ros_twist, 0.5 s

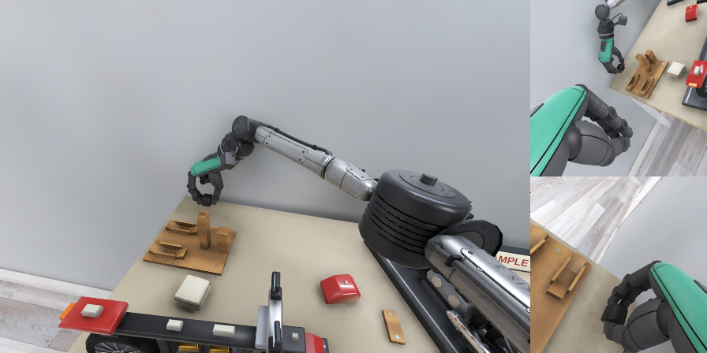R 704 -18 51, -1 1 -100, 41 91 0, 19, tips 15 29 125, 24 63 126, 6 63 125, -10 42 56, -22 42 52. L 468 299 288, -1 -1 -100, -57 82 0, 0, tips 15 -42 124, 24 -50 126, 6 -49 124, -10 -42 60, -21 -40 54. Base. Camera 216 -23 430, 81 -24 -54, -24 -97 7

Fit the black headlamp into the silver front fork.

right_twist: {linear: {x: -0.126, y: -0.059, z: 0.115}, angular: {x: 0.00, y: 0.00, z: -0.56}}
right_gripper: {position: 0.004}
right_thumb: {thumb_x: 0.000, thumb_y: 0.000, thumb_z: 0.000}
right_index: {index_x: 0.000, index_y: 0.000, index_z: 0.000}
right_middle: {middle_x: 0.000, middle_y: 0.000, middle_z: 0.000}
right_ring: {ring_x: 0.000, ring_y: 0.000, ring_z: 0.000}
right_little: {little_x: 0.000, little_y: 0.000, little_z: 0.000}
left_twist: {linear: {x: 0.000, y: 0.000, z: 0.000}, angular: {x: 0.00, y: 0.00, z: 0.00}}
left_gripper: {position: 0.000}
left_thumb: {thumb_x: 0.000, thumb_y: 0.000, thumb_z: 0.000}
left_index: {index_x: 0.000, index_y: 0.000, index_z: 0.000}
left_middle: {middle_x: 0.000, middle_y: 0.000, middle_z: 0.000}
left_ring: {ring_x: 0.000, ring_y: 0.000, ring_z: 0.000}
left_little: {little_x: 0.000, little_y: 0.000, little_z: 0.000}
cmd_vel: {linear: {x: 0.000, y: 0.000}, angular: {z: 0.000}}
